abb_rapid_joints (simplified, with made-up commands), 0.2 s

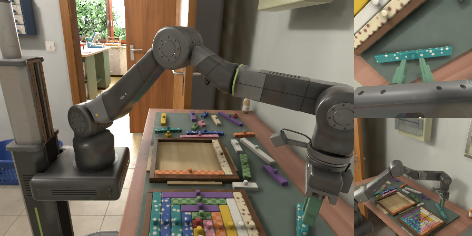R joints 32 59 35 0 86 -1, 625 -422 86, 0 1 -100, 51 86 0, 26. Torso joints 501. Base. Camera 326 -776 427, 5 93 -36, 100 -4 4
MoveAbsJ [31.5,59.4,34.6,0.2,86.1,-0.9], v10, fine, tool0;
g_MoveTo 26.0;
Set_torso [501.0];
Set_base [0.0,0.0,0.0];

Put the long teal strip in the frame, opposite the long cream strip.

MoveAbsJ [31.6,60.0,33.9,0.2,86.0,-2.3], v30, fine, tool0;
